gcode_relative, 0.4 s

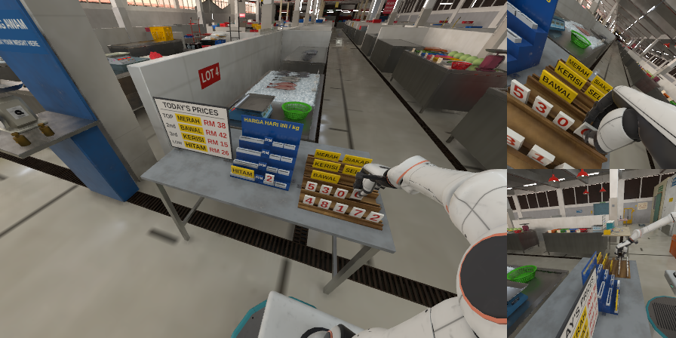R 620 -79 84, 8 0 -100, 100 2 8, 3, tips 21 55 176, 34 79 178, 9 80 178, -14 57 89, -30 57 79. Base. Head 20 42. Camera 20 185 637, 70 26 -67, 34 -94 0

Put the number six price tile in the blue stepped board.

G91 G1 X-12.2 Y44.2 Z59.3 A0.2 B-1.7 C0.0 S0.0
M100 (thumb) 0.9 0.2 -0.1
M100 (ring) -0.7 1.1 -4.3
M100 (little) -0.8 1.2 -3.3
